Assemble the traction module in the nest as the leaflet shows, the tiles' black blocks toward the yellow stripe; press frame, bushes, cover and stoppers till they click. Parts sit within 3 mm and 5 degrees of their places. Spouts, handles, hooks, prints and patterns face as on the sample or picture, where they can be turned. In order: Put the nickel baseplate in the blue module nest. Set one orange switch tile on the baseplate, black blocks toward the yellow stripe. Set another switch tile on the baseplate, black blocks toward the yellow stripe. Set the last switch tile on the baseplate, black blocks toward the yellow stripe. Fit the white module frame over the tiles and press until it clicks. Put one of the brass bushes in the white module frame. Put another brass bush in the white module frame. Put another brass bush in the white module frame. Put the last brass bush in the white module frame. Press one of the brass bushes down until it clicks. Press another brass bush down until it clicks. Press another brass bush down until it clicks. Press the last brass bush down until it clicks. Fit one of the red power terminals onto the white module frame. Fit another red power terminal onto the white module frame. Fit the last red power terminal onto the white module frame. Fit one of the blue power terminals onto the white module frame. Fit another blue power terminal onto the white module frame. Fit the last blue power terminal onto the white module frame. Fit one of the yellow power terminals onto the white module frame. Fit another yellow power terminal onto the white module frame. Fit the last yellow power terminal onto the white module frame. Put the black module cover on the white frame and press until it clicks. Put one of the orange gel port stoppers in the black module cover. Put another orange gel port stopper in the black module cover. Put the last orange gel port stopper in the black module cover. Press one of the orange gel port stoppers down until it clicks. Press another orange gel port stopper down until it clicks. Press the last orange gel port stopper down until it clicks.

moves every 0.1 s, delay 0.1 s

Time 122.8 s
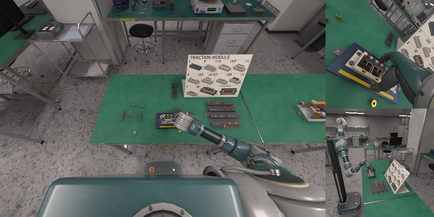C560 R520664324502600498499502600078t515500624i523594625m506593625r490541565l479540559e591614257 E500560

R499495500r500499501l500499501
R499486500
R500478499
R500476499
R499481499
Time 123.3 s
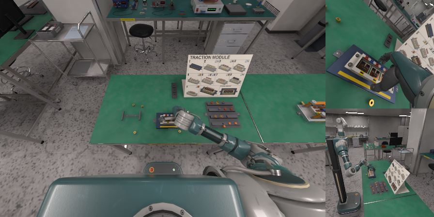C560 R520659324502600498499502600078t515500624i523594625m506593625r490540566l478539560e591614258 E500560

R499490499
hold
hold
hold
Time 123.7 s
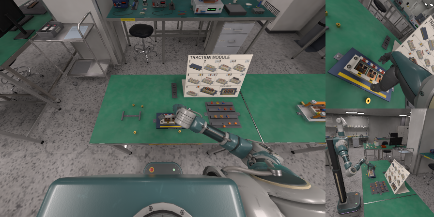C560 R520654324502600498499502600078t515500624i523594625m506593625r490540566l478539560e592613259 E500560

Rm500499500
Rt500497500i498504500m499488499
Rt500493500i495508499m499462482
Rt500490499i493510498m500456463
Rt500491499i494507498m500470457
Ri497504499m501488473
